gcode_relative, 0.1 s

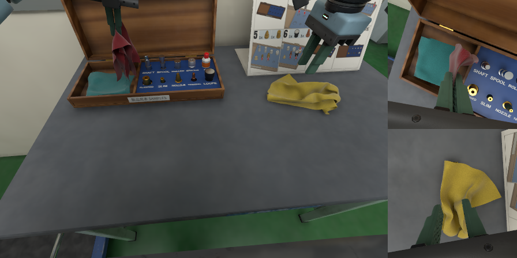R 592 -322 120, 0 -1 -100, 100 0 0, 31. L 703 165 170, 18 27 -95, 19 -95 -23, 2. Base. Head -4 53. Camera 231 -5 353, 60 -4 -80, -7 -100 0

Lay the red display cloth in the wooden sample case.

T2 G91 G1 X-0.1 Y-0.6 Z-7.3 A-1.1 B-0.1 C1.6 S2.8
